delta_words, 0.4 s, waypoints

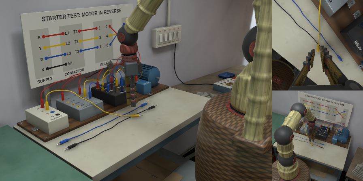R -18 482 1147, 6 100 0, -17 1 98, 20. Base. Camera 561, 0 35 93, 100 1 0

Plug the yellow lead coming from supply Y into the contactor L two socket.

R down 31 near 1 tipaway 0 B500500500
